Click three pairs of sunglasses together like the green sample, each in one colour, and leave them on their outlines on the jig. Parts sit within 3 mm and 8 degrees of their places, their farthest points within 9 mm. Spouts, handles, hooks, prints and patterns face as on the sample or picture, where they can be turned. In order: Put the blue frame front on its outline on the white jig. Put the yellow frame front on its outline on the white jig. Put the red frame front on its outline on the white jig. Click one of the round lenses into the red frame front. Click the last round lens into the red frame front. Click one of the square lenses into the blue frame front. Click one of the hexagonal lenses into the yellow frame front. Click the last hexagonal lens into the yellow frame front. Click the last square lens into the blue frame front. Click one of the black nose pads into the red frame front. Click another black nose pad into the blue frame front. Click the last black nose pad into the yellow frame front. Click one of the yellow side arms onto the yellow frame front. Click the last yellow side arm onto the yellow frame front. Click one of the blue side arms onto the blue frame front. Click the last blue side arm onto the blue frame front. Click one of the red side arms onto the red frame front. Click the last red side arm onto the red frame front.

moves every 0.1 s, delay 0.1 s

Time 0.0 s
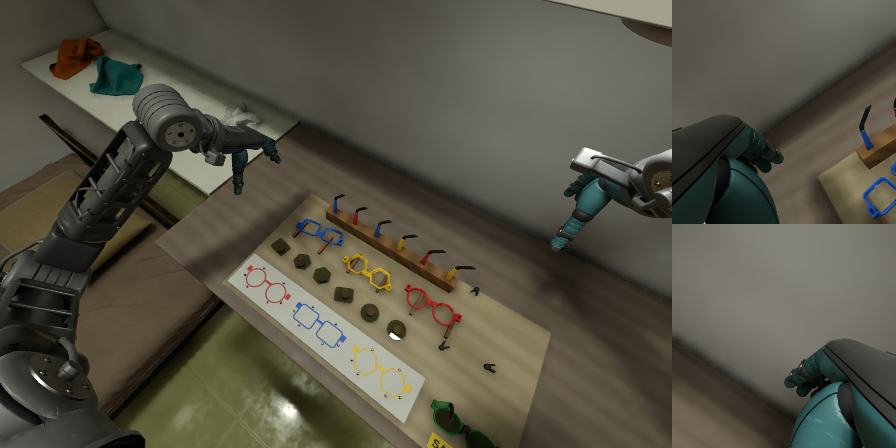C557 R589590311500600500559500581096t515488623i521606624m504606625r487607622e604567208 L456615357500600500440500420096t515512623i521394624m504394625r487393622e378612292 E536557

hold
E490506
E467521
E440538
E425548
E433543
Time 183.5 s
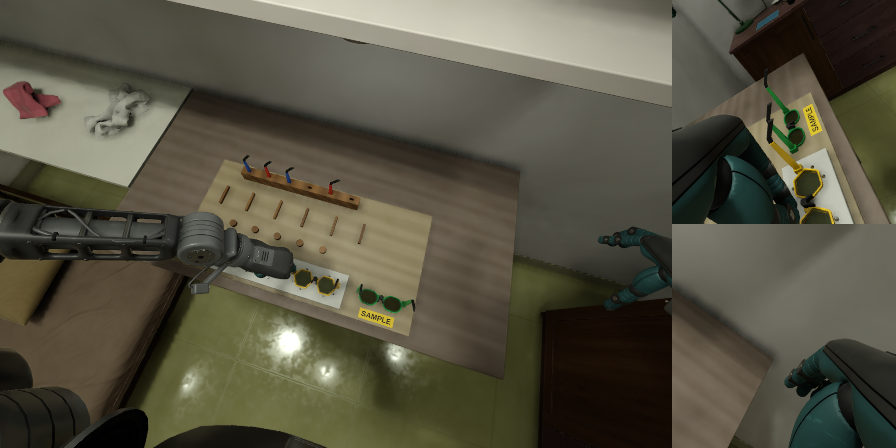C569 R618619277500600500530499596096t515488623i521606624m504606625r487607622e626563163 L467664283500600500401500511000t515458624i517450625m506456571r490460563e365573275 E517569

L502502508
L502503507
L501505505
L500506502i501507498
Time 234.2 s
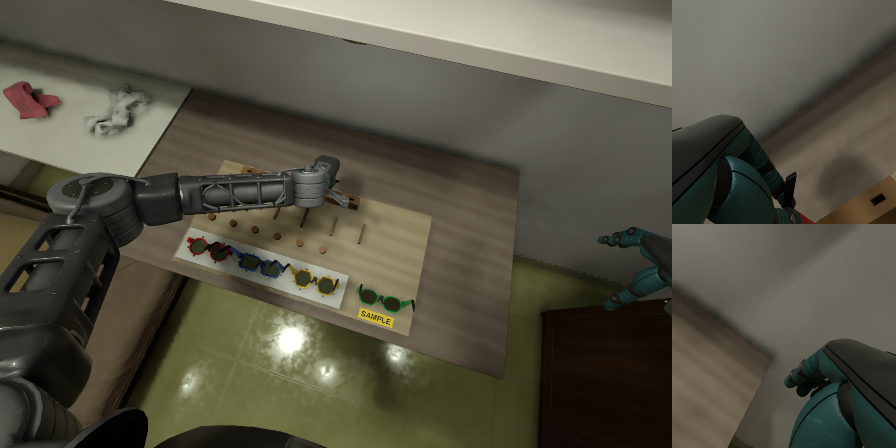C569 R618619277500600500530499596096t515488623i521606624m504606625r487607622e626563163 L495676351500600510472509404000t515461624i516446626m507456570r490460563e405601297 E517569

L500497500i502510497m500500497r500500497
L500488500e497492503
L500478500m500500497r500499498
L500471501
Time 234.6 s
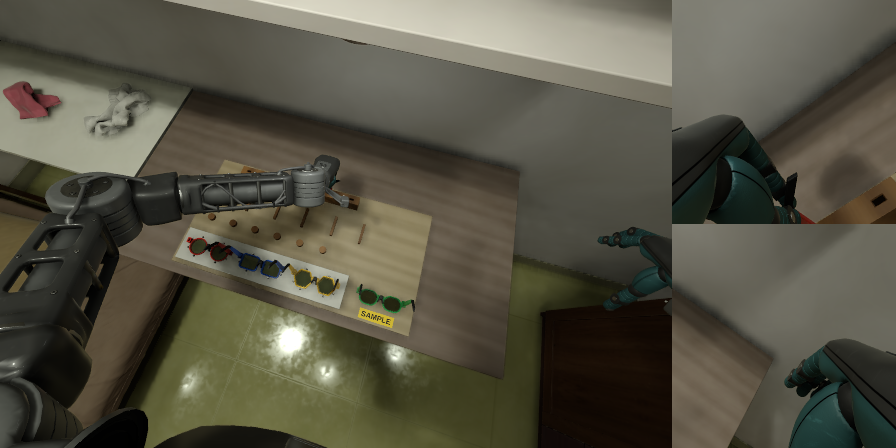C569 R618620277500600500530500596096t515488623i521606624m504606625r487607622e626563163 L495673351500600510472509404000t515461625i517446626m507456567r490460559e404599297 E517569

L500473500
L500483500r500499499
L500493500
hold
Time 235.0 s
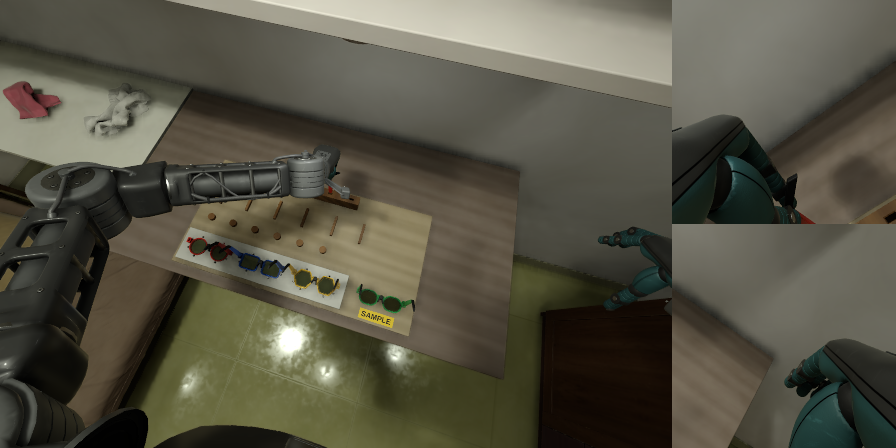C569 R618619277500600501530499596096t515488623i521606624m504606625r487607622e626563163 L495665352500600510472509404000t515461625i517446626m507456565r490459558e403596298 E517569

hold
hold
L489495496500505500500
L476491492500511500500
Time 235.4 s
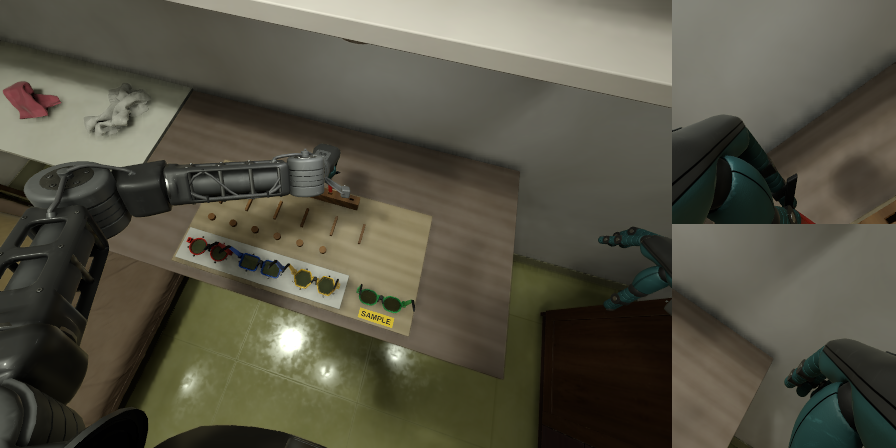C569 R619619277500600501530499596096t515488623i521606624m504606625r487607622e626563163 L495664351500600510470509405000t515461625i517446626m507456565r490458558e401596298 E517569

L458488488500517500500e451478483
L449490484500521500500e443472475
L443491481500523500500
L441494480499524500500
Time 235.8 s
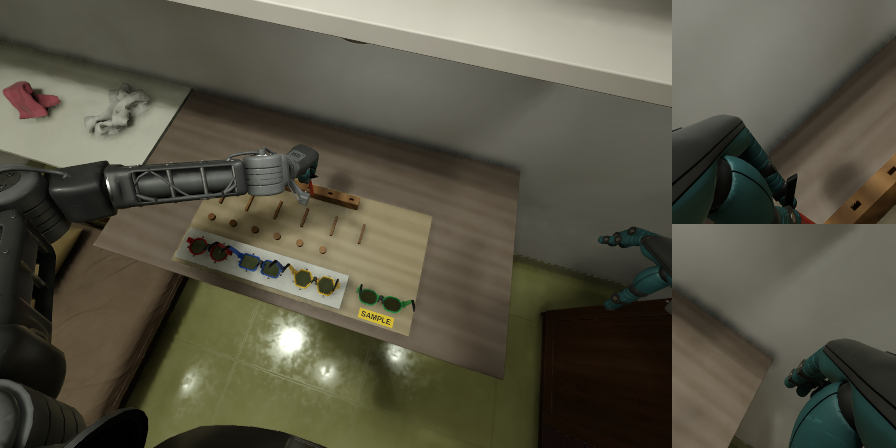C569 R618619277500600501530499596096t515488623i521606624m504606625r487607622e626563163 L479660346502599510450510414000t515461625i517446626m507456565r490458558e386589292 E517569

L440496480499524500500
L441497482499523500500
L449498484499520500500
L458499487500517500500
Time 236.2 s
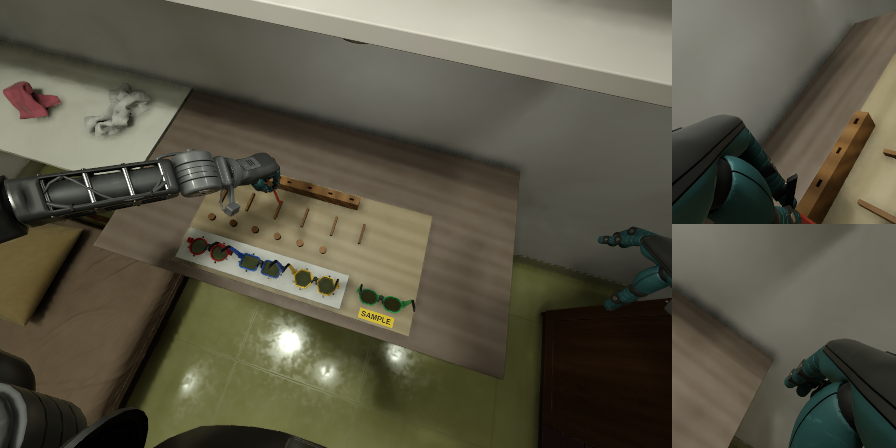C569 R618619277500600501530499596096t515488623i521606624m504606625r487607622e626563163 L453658337505600508423509436000t515461625i517446626m507456565r490458558e364575273 E517569

L463500488500516500500
L462501488500516500500
L461501488499516500500t503491497i501509497m500499499r500499499
L462501487499516500500
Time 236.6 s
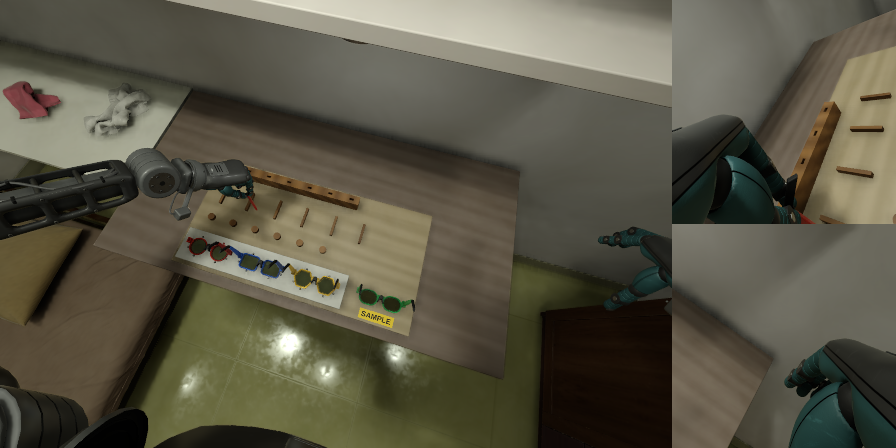C569 R618619277500600501530499596096t515488623i521606624m504606625r487607622e626563163 L440658333507600507413509452000t515461625i517446626m507456565r490458558e359572265 E517569

L458502486499518500500
L451503483500521500500
L445504482500523500500
L443505481500524500500
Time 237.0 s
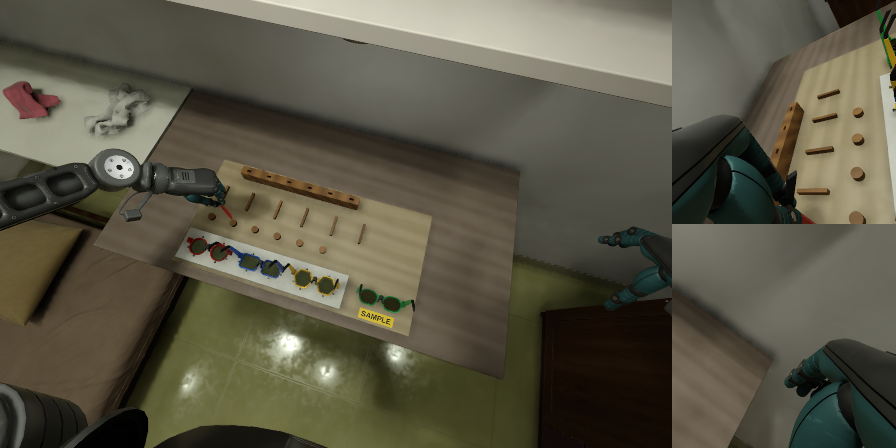C569 R618619277500600501530499596096t515488623i521606624m504606625r487607622e626563163 L419659326508600504403509479000t516461624i517446626m507455564r490457557e354569255 E517569

L443508482500524500500
L444512482500524500500
L451514484499521500500
L462515487499517501500
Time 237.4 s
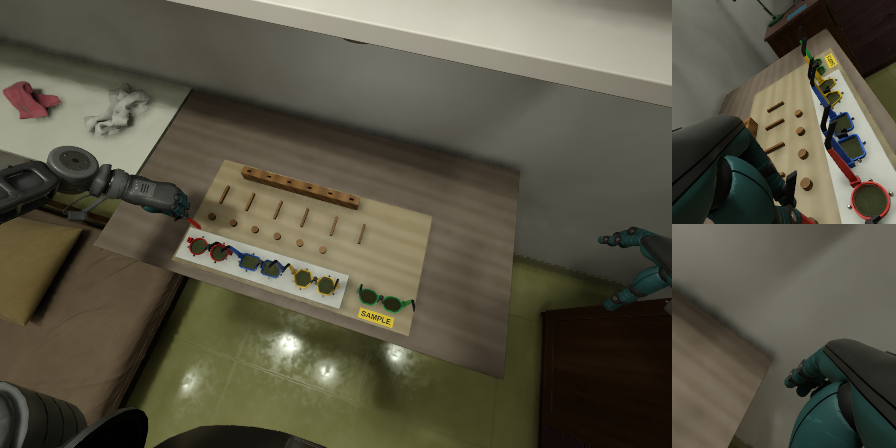C569 R618619277500600501530499596096t515488623i521606624m504606625r487607622e626563163 L398663319510599501401510510000t516461624i517446626m507455564r490457557e353568253 E517569

L477512492500511501500t501492498
hold
hold
hold
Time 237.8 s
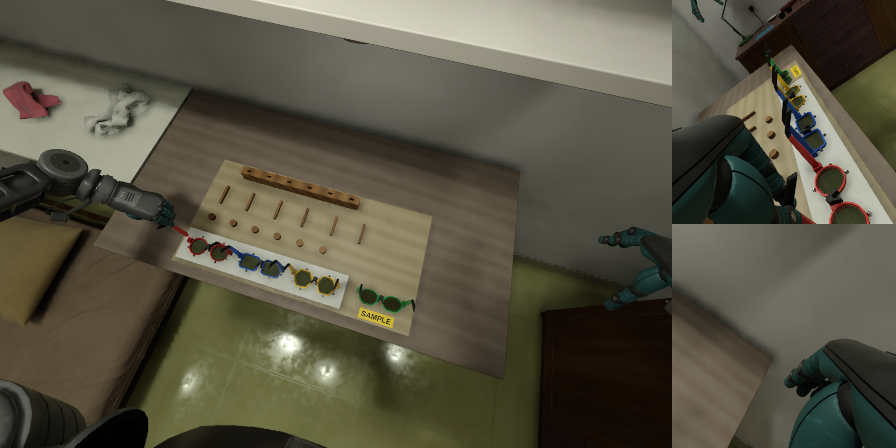C569 R618619277500600500530499596096t515488623i521606624m504606625r487607622e626563163 L392666317510600501402510520000t516462625i517447626m507455564r490457557e354569254 E517569

hold
L500500500
L499501499500501500500
L498503498499502500500
L498504498499503500500
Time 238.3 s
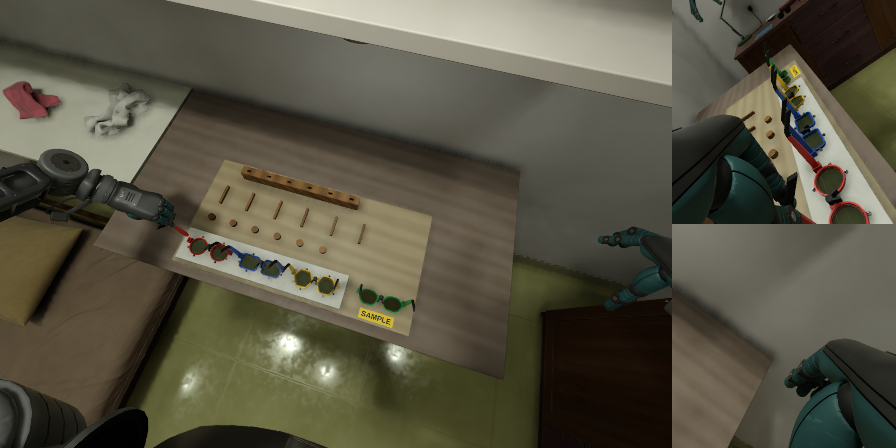C569 R618619277500600500530499596096t515488623i521606624m504606625r487607622e626563163 L391667316510600500403509521000t516462625i517446626m507455564r490457557e354569254 E517569

L499505498500503501500
L499505498500502501500
L499505498500502500500
L499504499
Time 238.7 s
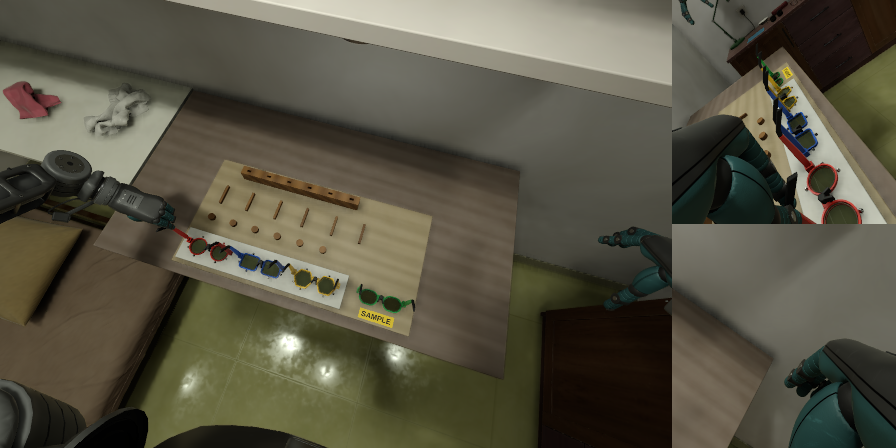C569 R618619277500600500530499596096t515488623i521606624m504606625r487607622e626563163 L391668316509600500403509524000t516462625i517446626m507455564r490457557e354570255 E517569

L499504499500501500500
L499505499
L500505499
L500505500
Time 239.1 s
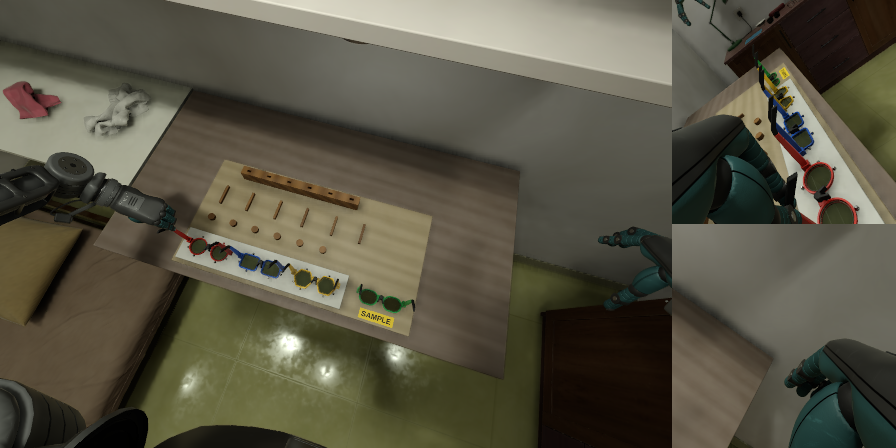C569 R618619277500600500530499596096t515488623i521606624m504606625r487607622e626563163 L391670316509600499404509525000t516462625i517446626m507455564r490457557e355570256 E517569

L500504500
L500505500
L500505500
L500504500
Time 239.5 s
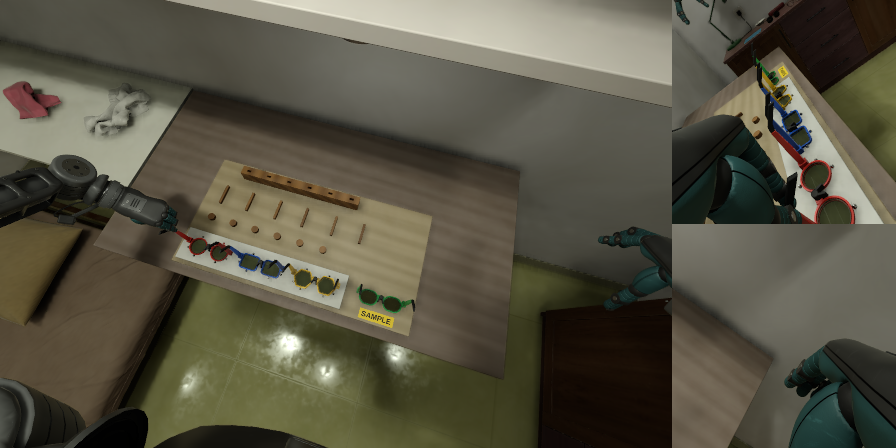C569 R618619277500600500530499596096t515488623i521606624m504606625r487607622e626563163 L391672315509600499404509525000t516462625i517446626m507455564r490457557e355571257 E517569

L500502500
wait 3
Lt501493498i501507498
L500501500t500498499i500502499
Lt500501500i500499500
Lt500503500i500497500
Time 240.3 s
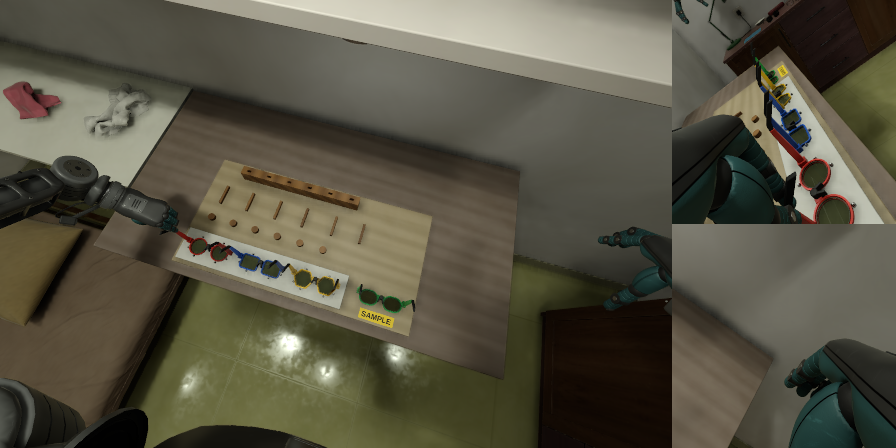C569 R618619277500600500530499596096t515488623i521606624m504606625r487607622e626563163 L391673315509600500404509525000t515462625i516446626m507455564r490457557e355571258 E517569

Lt501505500i500495500
Lt500509500i499490499m500502503r500502504
Lt500506500i499493500m500501503r500502506
Lt499502500i499496500m500502505r500502506
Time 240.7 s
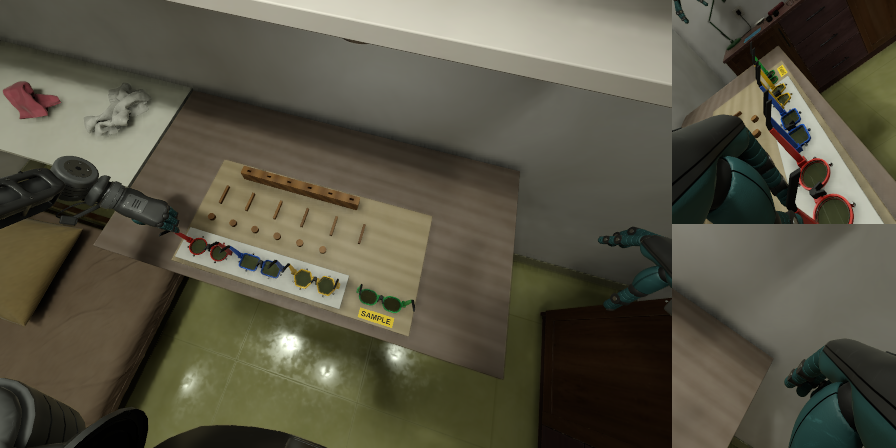C569 R618619277500600500530500596096t515488623i521606624m504606625r487607622e626563163 L391673315509600499404509525004t516467625i516440626m507456565r490458558e355571258 E517569

L500498500m500500507r500501505
L500489500i500501500
L500478500r500500502
L500474500500498502500m499500502
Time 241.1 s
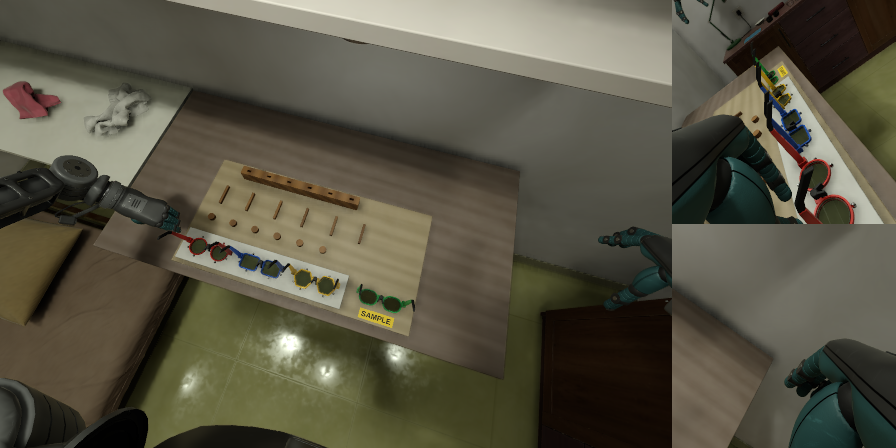C569 R618619277500600500530499596096t515488623i521606624m504606625r487607622e626563163 L391670315509600499404509525008t515469625i516437626m507457573r490460565e354570256 E517569

L500477499500494503500
L500483497500490505500
L499489495499488506500
L499494496499491505500
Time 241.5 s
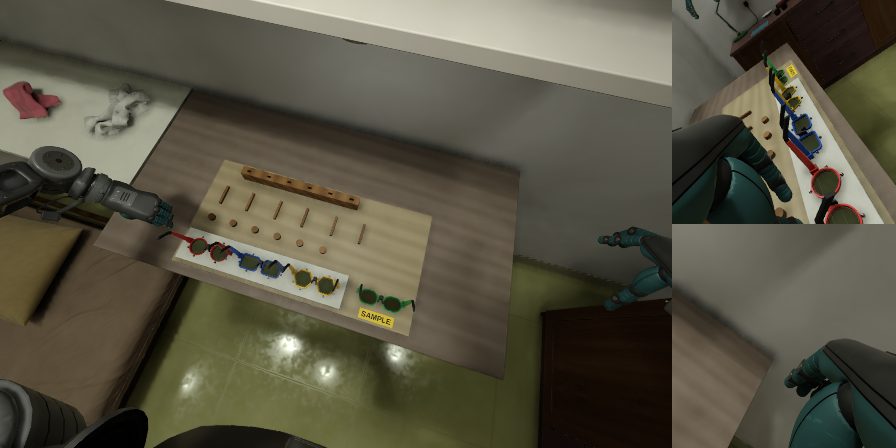C569 R618619277500600501530499596096t515488623i521606624m504606625r487607622e626563163 L390662315504600500401504516007t515469625i516437626m506457574r490460566e352566249 E517569

hold
hold
hold
L498501495t500494500i500507500
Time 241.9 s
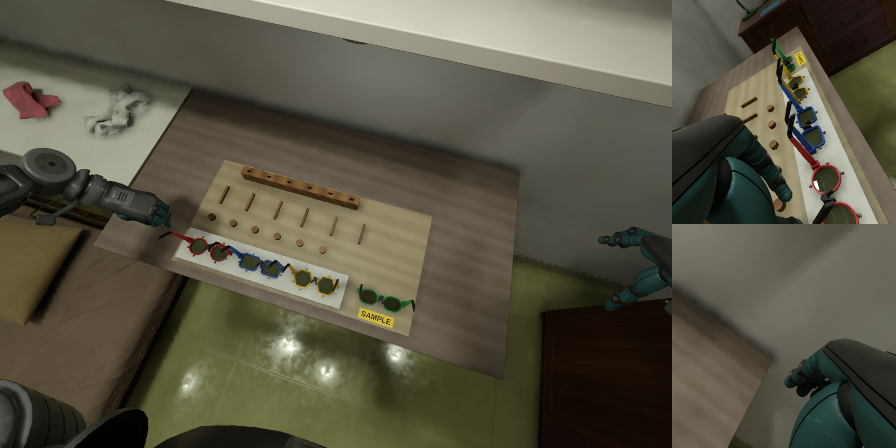C569 R618619277500600500530499596096t515488623i521606624m504606625r487607622e626563163 L390661314500600499401500510007t515469625i516437626m506457574r490460566e352565247 E517569

L497502490
L496503487t500494499i501508499
L496503487t500494499i501507499
L496502488t500495500
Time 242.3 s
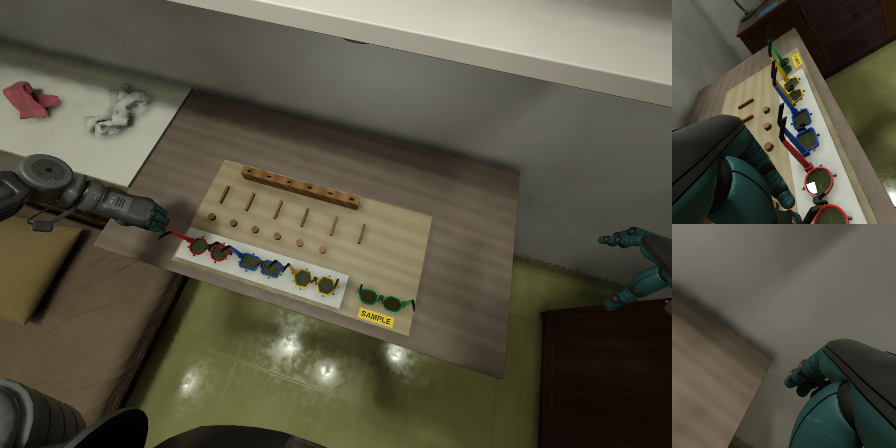C569 R618619277500600500530499596096t515488623i521606624m504606625r487607622e626563163 L389662310500600499401501510000t515463624i516445626m506457574r490460566e351564245 E517569

L496502488
L498503492t500497500
L499505497t501495498i501506498m500500499
L500505500t501490496i502511496m500500497r500500498
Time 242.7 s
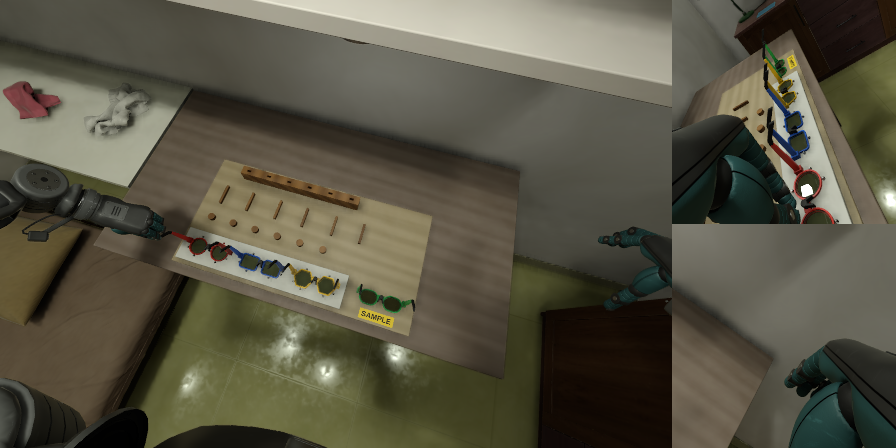C569 R618619277500600500530500596096t515488623i521606624m504606625r487607622e626563163 L388663306501600499401501510000t515459625i516448626m506457574r490460566e351563243 E517569

L500504501t501496498i501506498r500500497
L501503502t500493498i501508498m501500497r500500497
L502502505t501493498m501500497r500500497
L503502506i501507498m500500497r500499498
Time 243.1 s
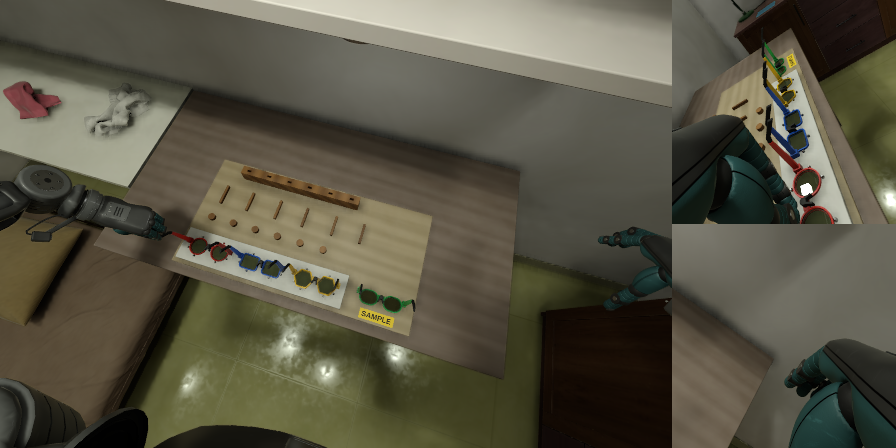C569 R618619277500600500530499596096t515488623i521606624m504606625r487607622e626563163 L388664307501600499401501510000t515459624i517450625m507457570r490460562e351563244 E517569

L503502507m500499498r500499498
L504503505t501492498i501507498
L504504505t501493498i501506498
L502506504t501490497i501508497
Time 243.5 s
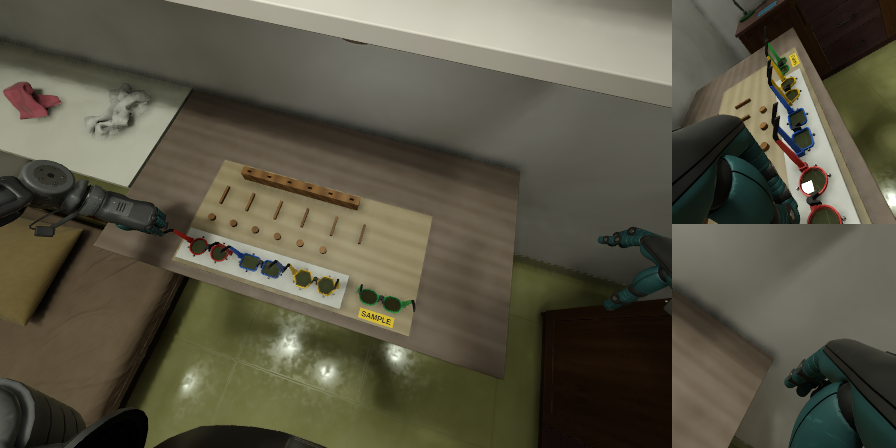C569 R618619277500600500530499596096t515488623i521606624m504606625r487607622e626563163 L389663309501600499401501510000t515460625i517450625m507456568r490459560e351564245 E517569

L501508502t501491497
L501509500t501493498i501505498m500500501r500500501
Lt501491497i501508497
hold
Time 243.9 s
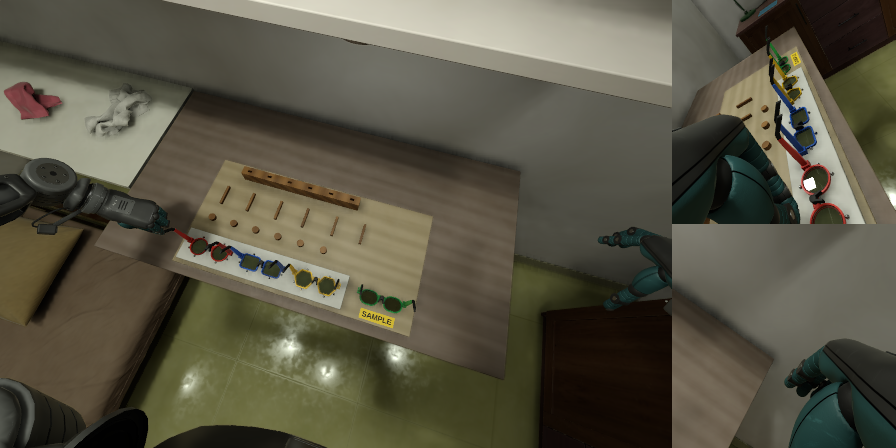C569 R618620277500600501530499596096t515488623i521606624m504606625r487607622e626563163 L389663311501600500401501510000t515460625i517451625m507456569r490459561e352565246 E517569

hold
L501504499i501507497m500500499
L501501499t500495498i500503499m500500501r500500501
L501501499t500502499i499495500m500501504r500501503
L500501500t500507500i499490500m500500505r500501505
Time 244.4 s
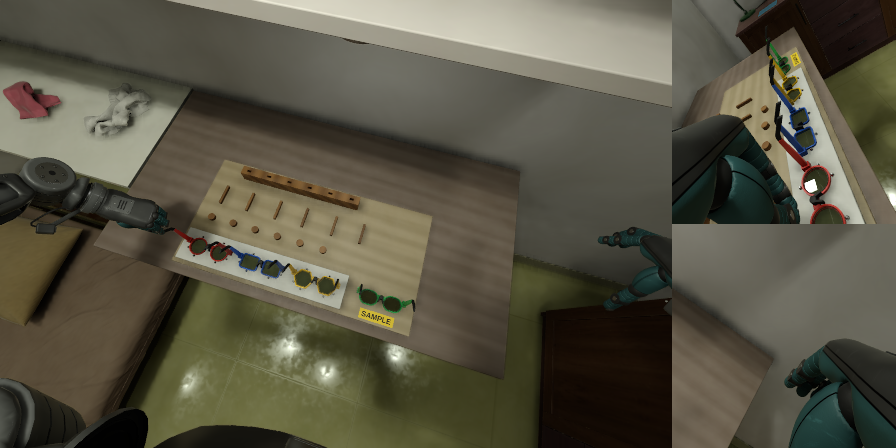C569 R618619277500600500530500596096t515488623i521606624m504606625r487607622e626563163 L389663310500600499401501510000t515460624i517450625m507456570r490459562e351564246 E517569

Lt500508500i498489500m500500504
Lt500507501i499491501
Lt500503500i499497500
L500498500t500506500i499494500
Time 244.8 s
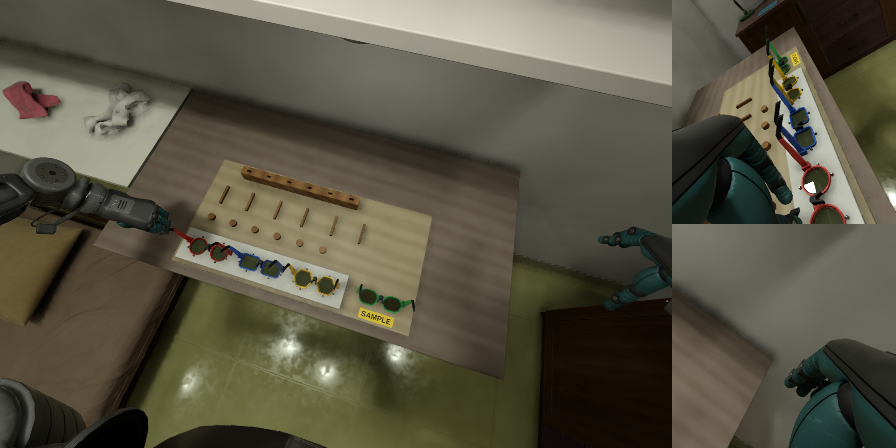C569 R618619277500600500530499596096t515488623i521606624m504606625r487607622e626563163 L389663310501600499401501510005t515468624i515439625m507456574r490460566e351564246 E517569

L500488500t500517500i499483500
L499477502t500517500i499483500
L494469512501500500500i500489500
L489469522
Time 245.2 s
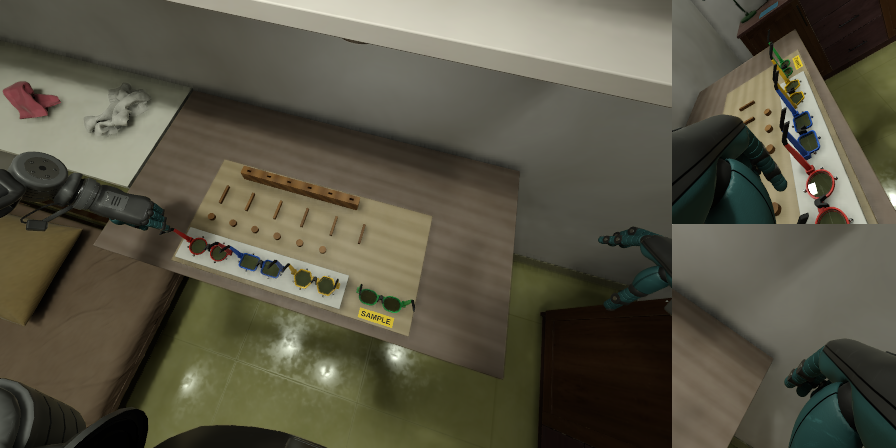C569 R618619277500600500530500596096t515488623i521606624m504606625r487607622e626563163 L388656312500600500401500511030t515484624i514422625m507456574r490460566e351563243 E517569

L486481527
L487495525i500499500
L493502515
hold
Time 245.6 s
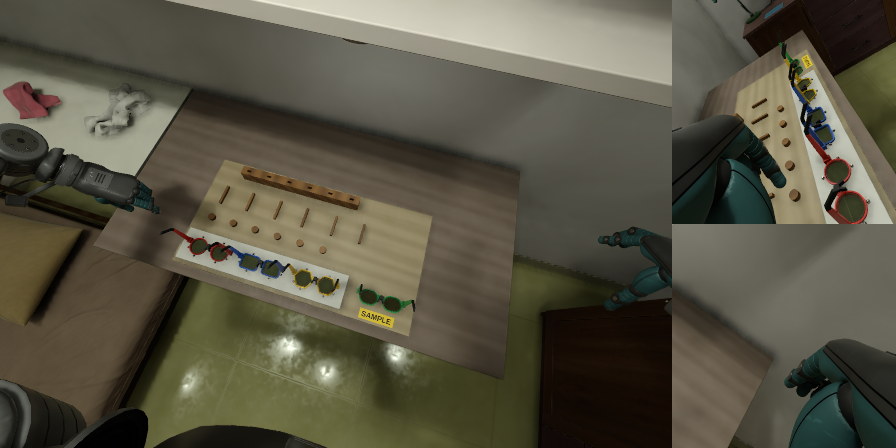C569 R618619277500600501530499596096t515488623i521606624m504606625r487607622e626563163 L384651321501600500401501511032t515486624i515421625m507456574r490460566e352565248 E517569

hold
hold
hold
hold
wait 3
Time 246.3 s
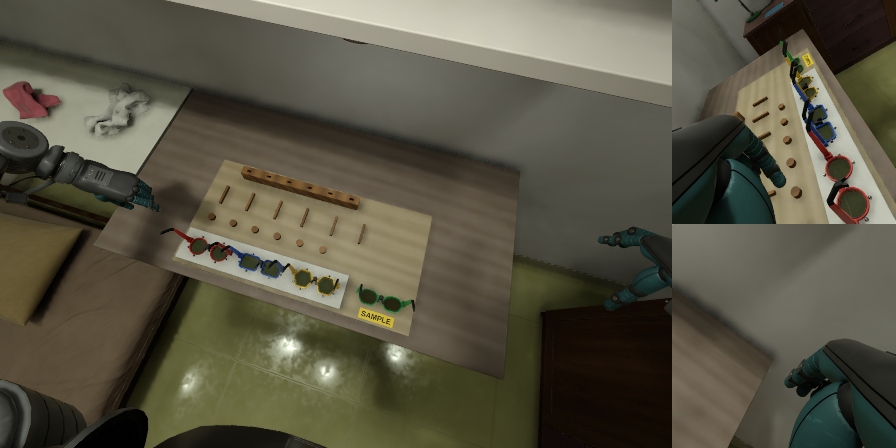C569 R618619277500600500530499596096t515488623i521606624m504606625r487607622e626563163 L384651321500600500401500511033t515486624i515421625m507456574r490460566e352565248 E517569

hold
hold
L500500501
hold
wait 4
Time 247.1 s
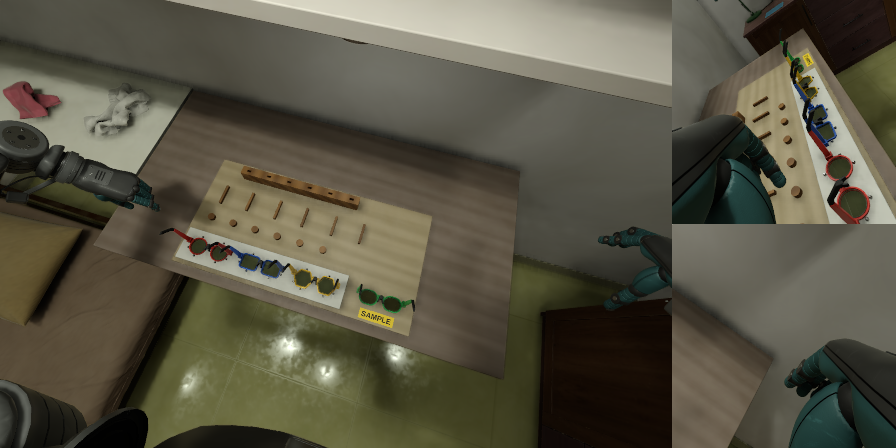C569 R618619277500600500530499596096t515488623i521606624m504606625r487607622e626563163 L384651321500600500401500511033t515486624i515421625m507456574r490460566e352565248 E517569

done
